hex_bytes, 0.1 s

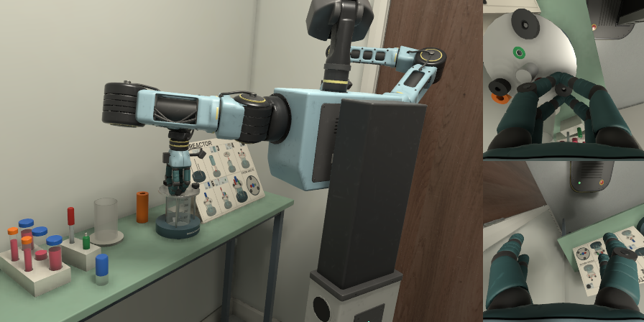R 336 136 1355, 0 100 0, -86 0 -51, 112, tips 19 -66 131, 19 66 131, -19 66 131, -19 -66 131. L -174 383 1088, 0 100 0, 50 0 -86, 0, tips 19 0 127, 19 -7 132, -19 -3 129, -19 6 131. Base. Camera 546, 2 24 97, 100 -8 0

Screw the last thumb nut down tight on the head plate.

800800800800800800000800800800800800800800800800800800800800800800802800A94FFF8018A689A80074092780074090D8008C390E800800800
